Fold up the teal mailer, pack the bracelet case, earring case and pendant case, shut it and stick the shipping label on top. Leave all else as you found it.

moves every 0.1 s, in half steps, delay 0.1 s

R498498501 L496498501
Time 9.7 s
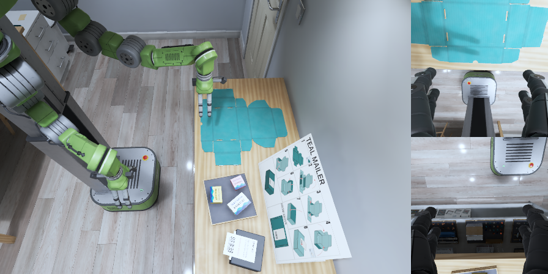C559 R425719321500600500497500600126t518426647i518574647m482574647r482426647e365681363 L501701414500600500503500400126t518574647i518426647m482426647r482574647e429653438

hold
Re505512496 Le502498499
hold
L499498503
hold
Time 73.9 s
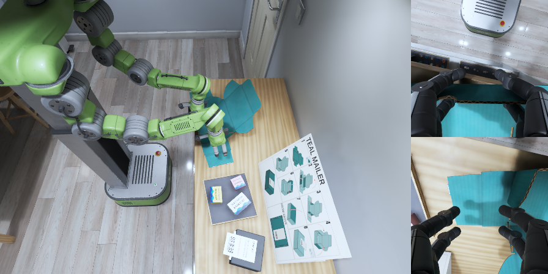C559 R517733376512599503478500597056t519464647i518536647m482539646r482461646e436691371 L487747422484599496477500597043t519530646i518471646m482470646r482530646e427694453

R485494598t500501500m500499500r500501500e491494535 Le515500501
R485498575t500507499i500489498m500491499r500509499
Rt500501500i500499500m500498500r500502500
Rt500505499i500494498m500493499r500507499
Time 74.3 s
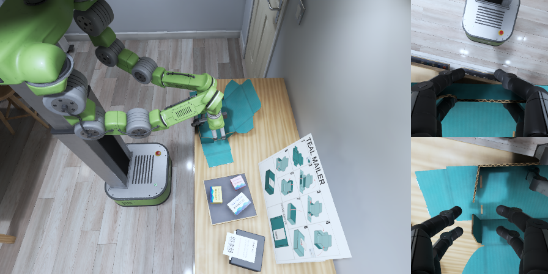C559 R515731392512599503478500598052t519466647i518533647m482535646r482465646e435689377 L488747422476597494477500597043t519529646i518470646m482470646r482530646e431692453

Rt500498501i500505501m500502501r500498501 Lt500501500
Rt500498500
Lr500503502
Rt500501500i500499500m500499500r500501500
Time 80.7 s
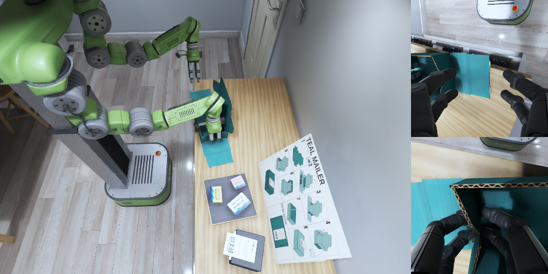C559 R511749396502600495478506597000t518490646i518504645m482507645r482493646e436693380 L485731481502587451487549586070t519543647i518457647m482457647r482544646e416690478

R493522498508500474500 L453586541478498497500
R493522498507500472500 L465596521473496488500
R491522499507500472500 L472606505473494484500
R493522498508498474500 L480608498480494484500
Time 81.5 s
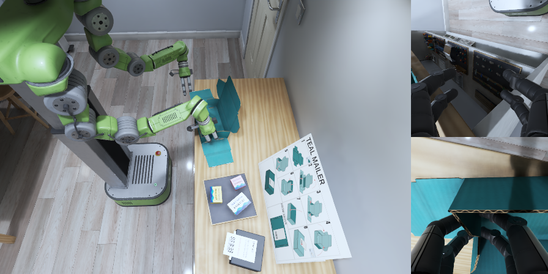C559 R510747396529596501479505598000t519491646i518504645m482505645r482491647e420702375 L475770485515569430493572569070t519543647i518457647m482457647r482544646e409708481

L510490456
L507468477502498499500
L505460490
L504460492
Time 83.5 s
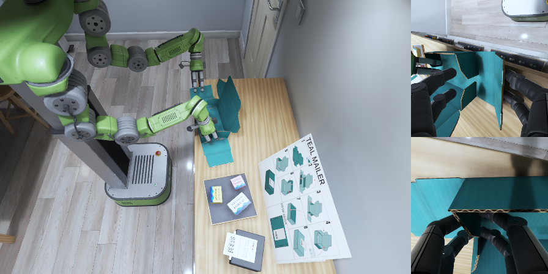C559 R511747396529596501479506598000t518491646i518504645m482505645r482491647e420702375 L493732461506577436489564576070t519543647i518457647m482454646r482544646e417695476

L535488467518496492500r500498500
L524490473518496492500
L513494483m500501500r500497500
Lr500496500
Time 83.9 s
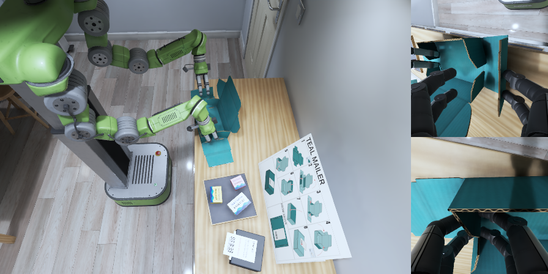C559 R511747396529596501479506598000t518491646i518504645m482505645r482491647e420702375 L499730456512583445490556582070t519543647i518457647m482456646r482545646e419696473

L501500497500500500500
hold
Lr500495500
L500502500t500503500i500497500m500497500r500498501
L496504508494496500500t500509500i500491500m500492500r500505501
L493508517486492503500t500514500i500486500m500486500r500513501
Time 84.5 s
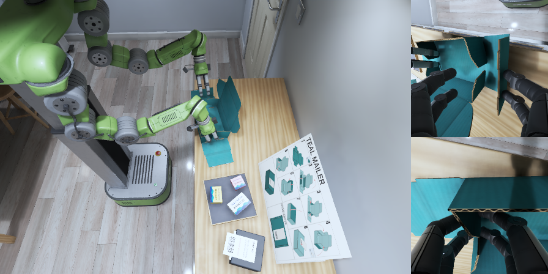C559 R511747396529596501479506598000t518491646i518504645m482505645r482491647e420702375 L499730455513584447490555583071t519543647i518457647m482456646r482545647e419696473

L491510522482490504500t500512500i500488500m500488500r500514500
L491512524480492503500r500512499
L493524528475494500500r500507499
L493534528466498495500r500501499
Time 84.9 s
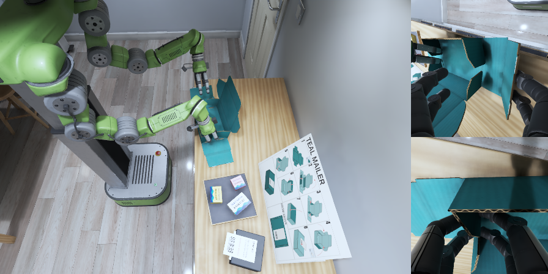C559 R511747396529596501479506598000t518491646i518504645m482505645r482491647e420702375 L498731458514578440485562577097t519557647i518444647m482444647r482558647e417697475

L497534516461500492500r500498500
L501526497463500491500r500496500
L506512479470498493500
L506502468479498494500
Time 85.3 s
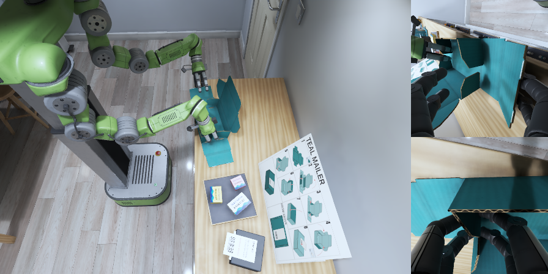C559 R511747396529596501479506598000t518491646i518504645m482505645r482491647e420702375 L497737462518561423487579559099t519558647i518443647m482443647r482560647e416700479

L509496463486500496500
L509494465489500498500
L508490468491500499500
L507484470493500498500
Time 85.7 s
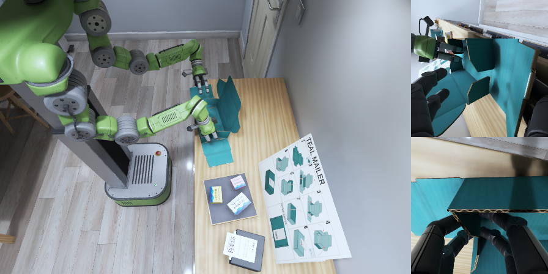C559 R511747396529596501479506598000t518491646i518504645m482505645r482491647e420702375 L498737456520549415489587547100t519559646i518443647m482443647r482559646e416702478

R496526499 L507476477t500498500
L505474484496500499500r500497501
L502482489t500496501
hold
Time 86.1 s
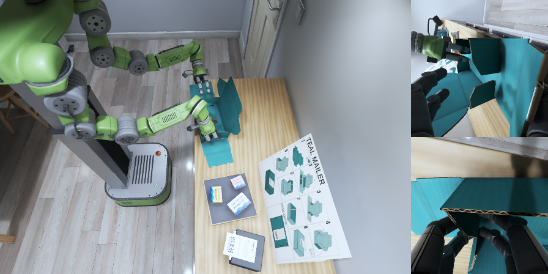C559 R511747396529596501479505598000t518490646i518503644m482505645r482491647e420702375 L500732450521545413490590543101t519560646i518443647m482443647r482559646e416701477

hold
Lt500496501
Rt500514494i500485493m500485492r500519490 Lr500498500
Rt500512495i500488495m500488494r500516492
Rt500510496i500490497m500491496r500513494
Rt500509497i500491498m500492497r500512495 Lt500496500
Rt500508497i500493498m500493497r500511495
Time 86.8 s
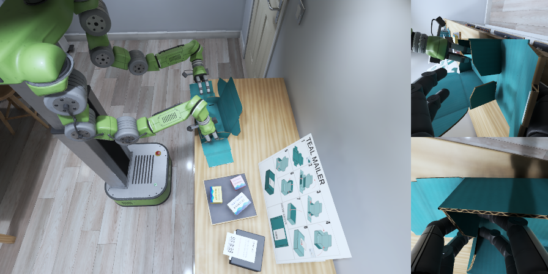C559 R511747396529596501479505598000t518489646i518503644m482505645r482491647e420702375 L499731450520544412490590543100t519558647i518443647m482443647r482558647e416701477

Rm500494497r500510495
Ri500494499
Rt500507498m500495498r500509496 Lr500501500
Ri500495500
R496528499501500502500 Lt500498501
R498530501499500515500m500495498r500508496
R503532501495500529500
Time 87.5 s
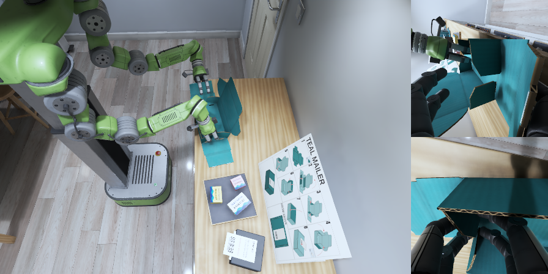C559 R511747396528596501479505598000t518489647i518503644m482506646r482490647e420702375 L499731450520544412490590543099t519558647i518443647m482443647r482558647e416701477

R503534503492500539500i500496500 Lt499498501
R503534501492500539500m500495498
R503530501494500538500
R502526499495502534500 Lt500497500
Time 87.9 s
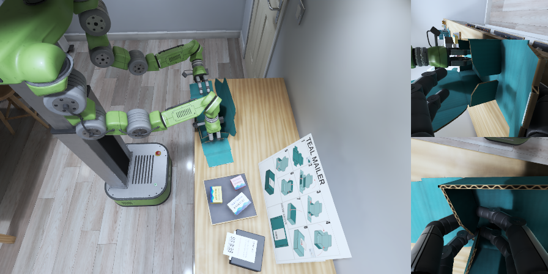C559 R511748396507600495478506597000t517488647i518502644m482507645r482491646e434694379 L499731450520544413491590543100t518558647i518443647m482443647r482558647e416701477

R499524498497502522500r500508498
hold
Lt501498500r500499500
hold
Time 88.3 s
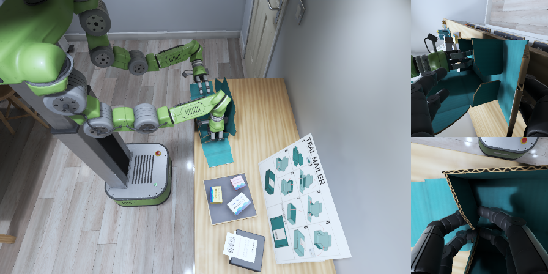C559 R512748397493600493477505597000t518488647i518504646m482506644r482490645e442689381 L499731450520544412490590543099t518558647i518443647m482443647r482559647e415701477

hold
L496508520
L491516541503500501500
L490512550505498502500
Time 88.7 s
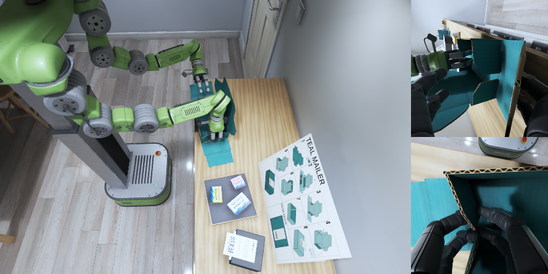C559 R512748397494600493477505597000t518489647i518504646m482506644r482491645e442689381 L499732453520544412490590543099t519558647i518443647m482443647r482558647e416701477

L492502545507500502500
L498492520504500501500
L504486492
L506480479
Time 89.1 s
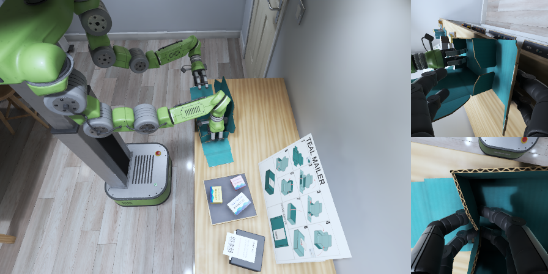C559 R512748396494600493477506597000t518489647i518504646m482506645r482491645e442689381 L497733460521547414490588545099t519558647i518443647m482443647r482558647e416700479

L505476477
L505474477498500501500
L507474477496500499500
L505482484
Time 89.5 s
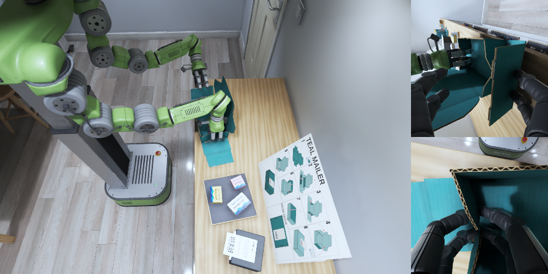C559 R512748396494600493477506597000t518489647i518504646m482506645r482491645e442689381 L498728456520547414490588546099t519558647i518443647m482443647r482559647e415699478

L503494490
hold
hold
R491526499503500490500t500509497i500491496m500492498r500510497 Lr500498500
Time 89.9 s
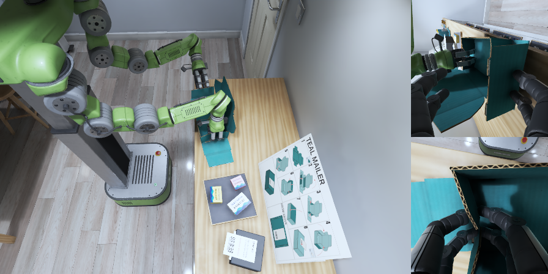C559 R512748396493600493477506597000t518489647i518504646m482506645r482491645e442689381 L498726454521546414490589545100t519558646i518443647m482443647r482559646e415699478

R490526497507500477500t500517492i500480489m500481491r500521490 L502500495
R488524496509500470500t500526486i500469479m500470482r500533481 L503496490496500499500
R488522496509498471500t500527484i500466475m500466477r500536476 L503492484
R489522498506498481500i500466476 L506490479496500499500
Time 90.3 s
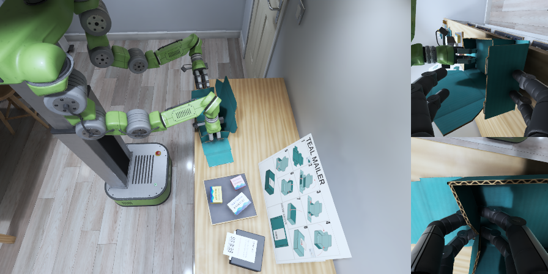C559 R512748396511599497478506597000t518491646i518504645m482505645r482492646e433695379 L499725453521544413490590543099t519557647i518443647m482443647r482558646e415699477

R491524499 L505490477496500499500
L506492475493500498500r500499501
L504496475493500498500t499500500
L502500480t499501500
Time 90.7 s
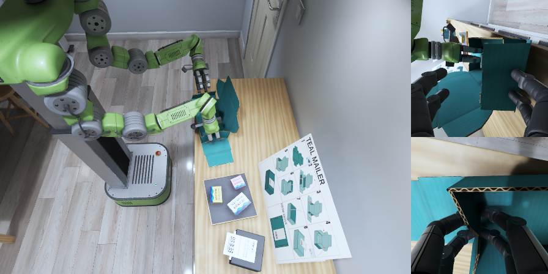C559 R512748396516599498478506597000t519491646i518504645m482504645r482491646e428697378 L500722450521542412491591541097t519556647i518443647m482443647r482556647e415699477

L501504489t500502500r500502500
Lr500504500
Lr500505500
L501506496t500498500i500502500m500503500r500499500
L501510491496502501500t500492500i500508500m500509500r500493500
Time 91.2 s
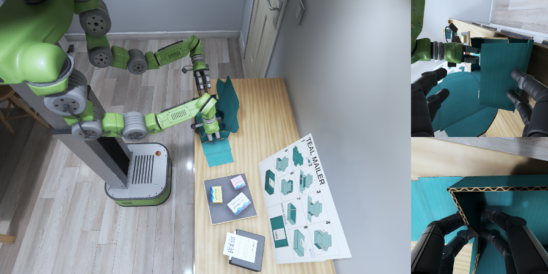C559 R512748396515599498478506597000t518491646i518504645m482504645r482491646e429697378 L500722448521541411491591540098t518556647i518443647m482443647r482554647e415699476

L504516486494502500500t500488500i500511500m500512500r500490500
L503522484493500498500i500511500m500512500r500489500
L502524487491500499500t500495500i500511500m500512500r500489500
L500526487491500499500t500506500i500511500m500512500r500488500
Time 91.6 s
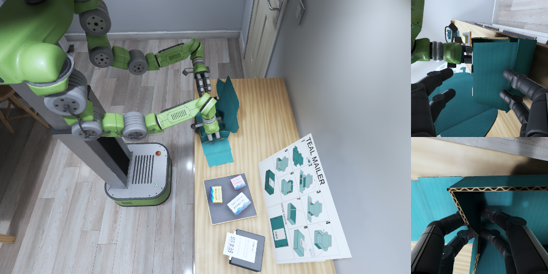C559 R512748396515599498478506597000t518491646i518504645m482504645r482491646e429697378 L501724446521538410492593537072t519541647i518453647m482455646r482540647e416700476

R494524500502500499500 L501528489493500498500t500514500i500512500m500512500r500490500
R494526500500500506500 L501528491i500512500m500512500r500495500
R496526501499500515500 L500528494t500505502i500501500m500501500
R498528501496500520500 L499526496505500502500t500490499i500515497m500515497r500483496
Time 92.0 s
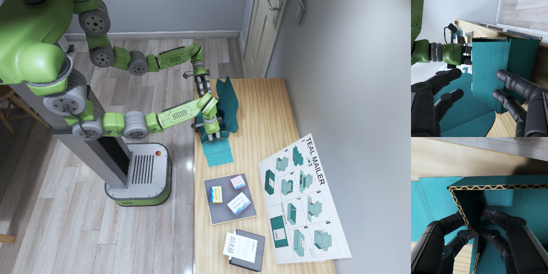C559 R512748396512599497479506598000t518491646i518503645m482504645r482492646e430696378 L501726445522534408493594533049t519532645i518466647m482468647r482530647e416701476

R498526501496500520500 L499524496510500503500t500480495i500529490m500529490r500469488
L501518496511500502500t500477492i500540484m500539484r500464484
R496524499 L501510496513500502500t500509503i500495502m500494502r500512503
R496524499503500501500 L500508494518500502500t500519507m500481507
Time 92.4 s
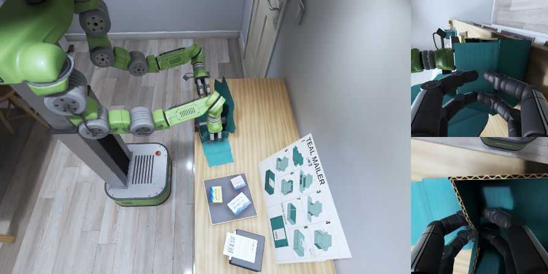C559 R512749396502600494478506597000t517491646i518503645m482505645r482492646e437692380 L501730444521539410491592538000t519509639i518496637m482492639r482503637e416702475

L500508494518500504500t500521507
R502502499500500500500 L502502499500500500500t500517505r500512503
Lt500518505r500511503
R502502499 L501508502t500519504r500511503
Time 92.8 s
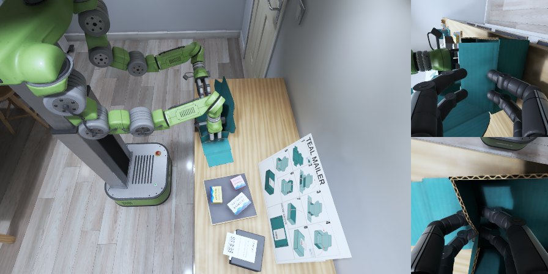C559 R512748396502600494478507597000t518491646i518503645m482505645r482492646e437692380 L501730444521544413490590543032t519520644i518473646m482473646r482522645e415701475

Lt500518503r500510502
Lt500501500r500512503
Lt500493499r500513503
Lt500491499r500514503
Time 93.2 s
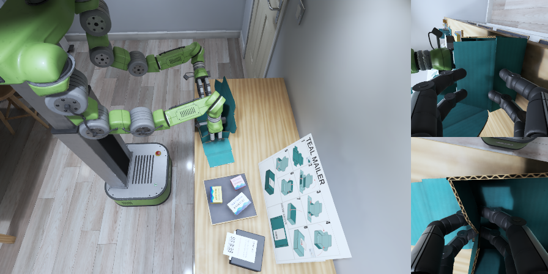C559 R512749396502600494478507597000t518491646i518503645m482505645r482492646e437692380 L502730444521544413491590543048t519536648i518472646m482473646r482523645e415701475

R496504501 L496506495501500502500t500494499r500514503
R494514502503500501500 L494514494513502506500r500515503
R490524501503498503500 L490522491526502508500r500516504
R490524501 L494518487533500510500t500499500r500510502
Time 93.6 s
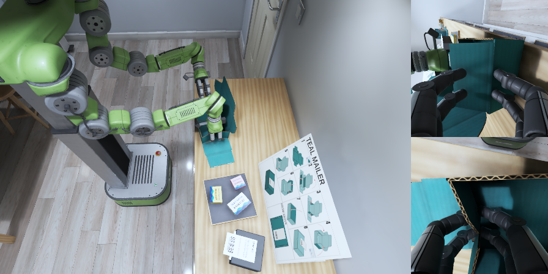C559 R512749396503600495478506597000t518491646i518503645m482505645r482492646e436692380 L501732444520549415489587548041t519529647i518472646m482473646r482533647e415701475

L495512487537500509500r500496500
L498506488539500510500r500491498
L498506488539500510500
L497506486537500510500m500500501
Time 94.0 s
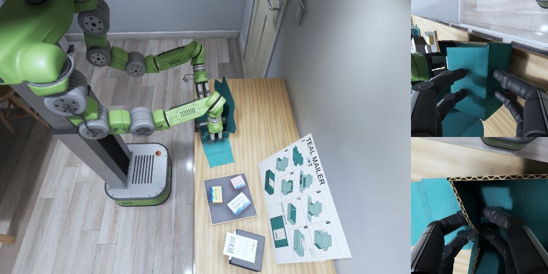C559 R512749396502600494477506597000t518491646i518504645m482505645r482492646e437692380 L500734442516571431484571569040t519528647i518472646m482472646r482532647e415700472

L497506486537500509500r500498500
L498508488539500508500
R490524501 L496512489537500509500r500499500
L497518491530500509500
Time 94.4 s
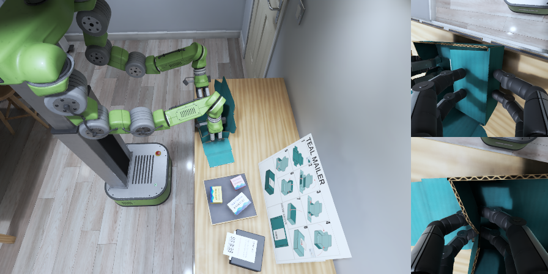C559 R512749396502600494477506597000t518491646i518504645m482505645r482492646e437692380 L499736440511587452480549585040t519528647i518472646m482472647r482529647e417697469

L496522493525502506500
L496526493525502504500m500501500
L496526493525500504500
L499518496516500505500
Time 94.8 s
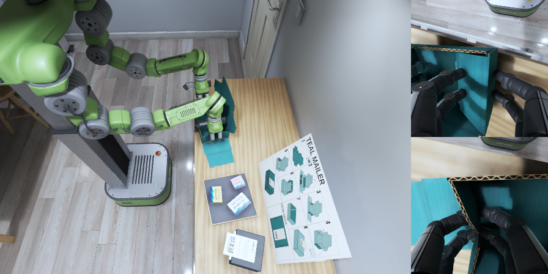C559 R512749396502600494477506597000t518491646i518504645m482505645r482492646e437692380 L499741439507595470479531593041t519528647i518472646m482471647r482528647e419696465

L499508498
L500504500
hold
L498504501t500495499i500506499m500508498r500493499
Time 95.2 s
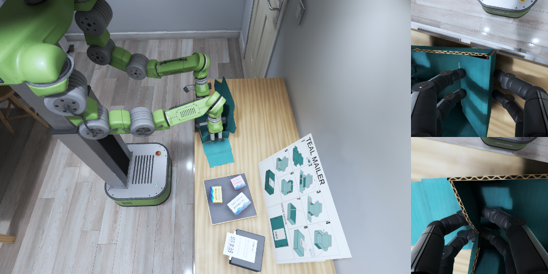C559 R512749396502600494477506597000t518491646i518504645m482505645r482492646e437692380 L499742439506597474478526594041t519528647i518471646m482471647r482528647e420696464

L489506499502500499500t500493498i500509498m500510497r500491498
L480510498504500501500r500491498
L482514498504502501500
L492516501503502503500t500496499i500505499m500505499r500492498
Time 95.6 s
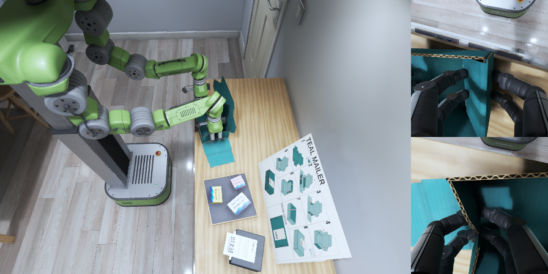C559 R512749396502600494477506597000t518491646i518503645m482505645r482492646e437692380 L496743439506597477478524595032t519524645i518476645m482477645r482525646e418697464

L497518503503500503500t500496499i500505499m500505499r500492498
L497518503503500501500t500496499i500506499m500505499r500492498
L498516505t500494499i500509498m500508499r500490498
L498512507497500499500t500493499i500510498m500509499r500489498
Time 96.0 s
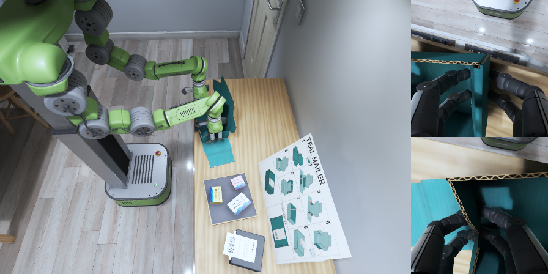C559 R512749396502600494477506597000t518491646i518503645m482505645r482492646e437692380 L495746440505598479478521595023t519520644i518480645m482481644r482520644e418697464

L498508507493500498500t500493499i500511497m500510498r500489497
L498508507491500499500i500513496m500512497r500488497
L498508507489500499500t500494498i500516495m500515495r500488496
L498504507487500498500t500494498m500515495r500488496
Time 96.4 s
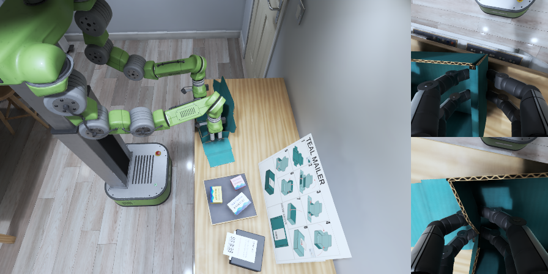C559 R512749396502600495477506597000t517491646i518504645m482505645r482492646e437692380 L495747441506597476479525594020t519516645i518480645m482482645r482517644e416698465

L498502507487500498500t500493498i500518494m500517494r500487496
L498500507489500498500t500493497i500520492m500519493r500486495
Lt500492497i500521491m500520492r500485495
Li500523490m500522490r500484494
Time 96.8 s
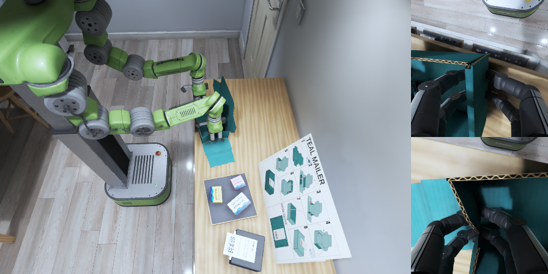C559 R512749396502600495477506597000t518491646i518504645m482505645r482492646e437692380 L495746441508594467479534592019t519515644i518480645m482481646r482516644e415699466

Lt500491496i500524489m500523489
Li500525488m500524489r500482493
L499500504498502501500t500490496i500526488m500525489
Lt500489496i500525488m500524489r500480492
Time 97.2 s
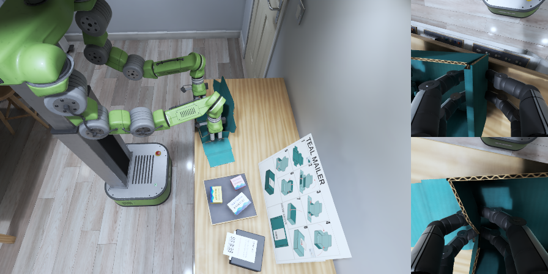C559 R512749396502600495477506597000t518491646i518504645m482505645r482492646e437692380 L495747441508594467479534592015t519514644i518483644m482484644r482515644e414699466

Lt500489495r500479491
L500498500t500485494i500520491m500519492r500475489
Lt500485494i500522490m500520491r500474488
Lt500484493i500523488m500521489r500473487
